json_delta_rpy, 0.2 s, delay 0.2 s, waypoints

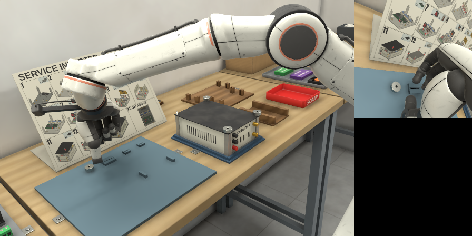R 761 298 45, -1 -2 -100, 80 -60 0, 17, tips 24 40 154, 24 93 157, 9 62 105, -14 57 94, -30 55 84. Base. Camera 58 753 512, 60 -68 -42, -77 -64 -7

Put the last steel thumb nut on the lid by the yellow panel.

{"arm": {"position": {"x": 3.3, "y": 3.4, "z": -0.8}, "rotation": {"roll": 0.6, "pitch": -0.6, "yaw": 0.2}, "grip": 0.13, "thumb": {"thumb_x": 0.0, "thumb_y": -0.1, "thumb_z": 0.0}, "index": {"index_x": 0.8, "index_y": 1.1, "index_z": -0.3}, "middle": {"middle_x": 0.0, "middle_y": 0.2, "middle_z": -1.6}, "ring": {"ring_x": -0.1, "ring_y": 0.2, "ring_z": -0.5}, "little": {"little_x": 0.5, "little_y": 0.9, "little_z": 0.2}}, "base": {"forward": 0.0, "left": 0.2, "turn_left": 0.0}}
